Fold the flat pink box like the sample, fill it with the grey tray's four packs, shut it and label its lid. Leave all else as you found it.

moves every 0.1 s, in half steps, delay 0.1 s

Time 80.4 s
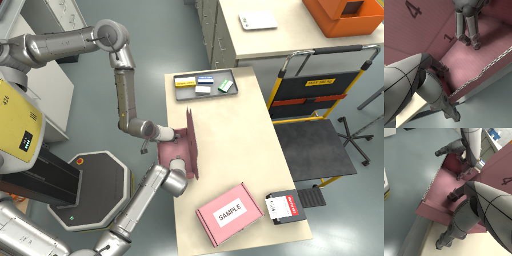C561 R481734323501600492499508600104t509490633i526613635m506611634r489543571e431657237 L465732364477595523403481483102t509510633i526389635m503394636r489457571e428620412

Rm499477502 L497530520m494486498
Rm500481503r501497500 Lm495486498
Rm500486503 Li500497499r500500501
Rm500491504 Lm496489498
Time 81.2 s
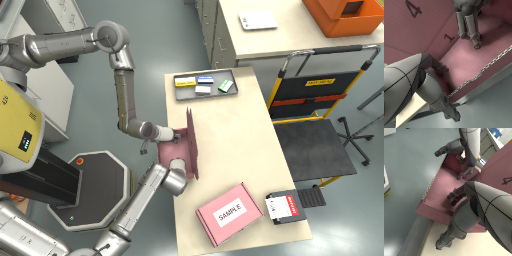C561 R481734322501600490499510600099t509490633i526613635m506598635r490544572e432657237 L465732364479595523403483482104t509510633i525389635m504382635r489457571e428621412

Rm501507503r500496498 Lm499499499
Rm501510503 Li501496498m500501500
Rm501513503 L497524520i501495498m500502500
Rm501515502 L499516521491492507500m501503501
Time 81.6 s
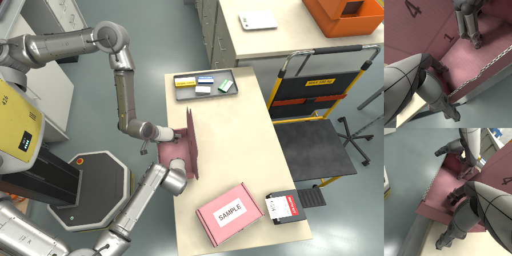C561 R481734322502599490500510599100t509490633i526613635m506599636r489544573e432657237 L465733364479595524403483482104t509510633i525389635m504381634r489457571e428621412

Rm502518502 L499506521487494506500m501504501e494496532
Rm502521501r501495497 L500496522484494503500i501494498m502504501e492490538
Rm502523500r500495496 L503486520483494500500m502504501e490492550
Rm502525500 L505478521484494498500i500499499r502498501
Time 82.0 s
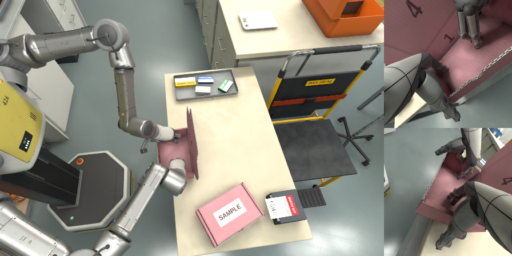C561 R482734322502599490500510599100t509490633i526613635m506600636r489545573e431657237 L465732364478595521403482484104t509510633i526387635m505385635r488457571e428619413

Rm502526499 L503476520484494496500i499502501
Rm503527498 L504484519481494499500
Rm503528497r500495496 L506492507479496505500i500501501m497501500
L507496503485496507500r499501499
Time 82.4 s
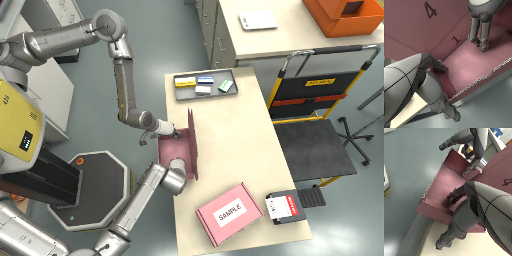C561 R482734322503599489500511599104t509490633i526613635m508608635r489543571e431656236 L466727367479597510403480486104t509510633i525387634m511387635r490455572e425617424

Rm501521498r501495498 L504500501490496505500
L500502504497496501500m495501500
Rm500515499 L500502506503496499500m494500500
Rm499511500 L499502508508494497500
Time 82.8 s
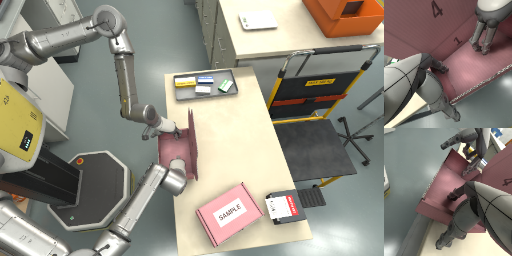C561 R482734322503599490500510599104t509490633i526613635m508618633r489543570e431657236 L466727367476597505404477486104t509510633i526389635m511388635r489456571e425617426

Rm499506501 L498502512513492494500
Rm499501502r500495500 L497502514513492494500
Ri499500500m499496503 L498502516511492493500m489502500
Rm499491504r500496501 L498500516512492492500
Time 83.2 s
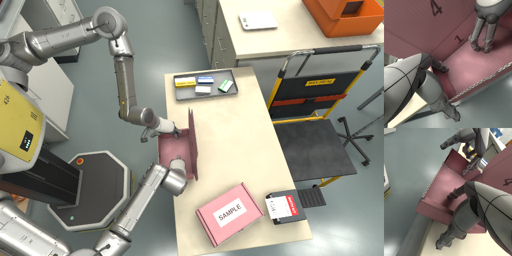C561 R482734322502599490499510599104t509490633i526613635m508628632r489543569e431657237 L466727368479597511403481484104t509510633i526389635m512386635r489456571e425617424

Rm499488505r501496502 L498500516512490492500m487503500
Rm499485506
Rm499481506r501496503 L501498515504490495500m484504500
Ri500499500m499478506r500496503 Lm483504500
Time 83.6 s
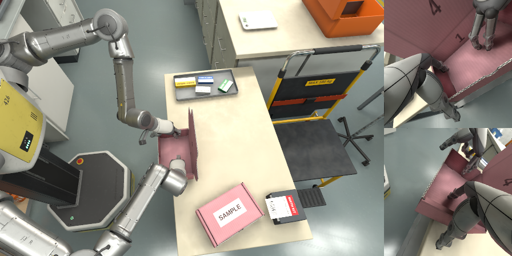C561 R482734322502600490499510600104t509490633i525613635m507629632r490543569e431657237 L465728369482597516403485483104t509510633i526389635m514386635r489456571e426617422

Rm499475506 Lm482505500
Rm499472506r500496504 Lm481505500
Rm499469506 L503496516
Rm499467505r500497504 Lm479506500
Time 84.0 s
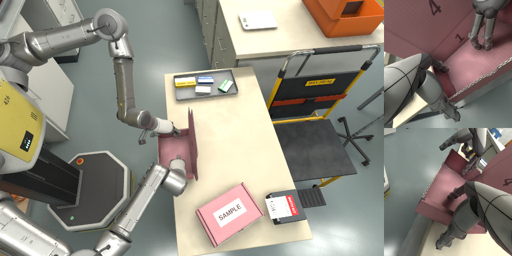C561 R482734322502600491499509600104t509490633i525612635m507628632r489542570e431657237 L465728369483597515402485483104t509510633i526389635m514386635r489456571e426617422

Ri500498500m499464505r500497504 L503498514505490498500
Ri500497501m499463504 L509502510509492504500m478506500
Ri500498501m499465503r500498504 L511508506511494511500m477507500e508496462
Ri500502500m499468503 L505516504511494511500e509506465
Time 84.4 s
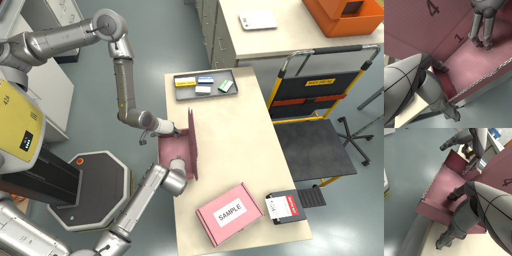C561 R482734322502600491500509600104t509490633i525610635m507615634r489542571e431657236 L466727369480596518403483485104t509510633i526389636m512388635r489456571e426617421

Rm499471502 L498522506508492507500m481504501e507514475
Rm500477502r501498503 L492528510m482503501e506522489
Rm500483502 L489528511503490503500e505520493
Ri500501500m500489503 Lm484502500e504520495
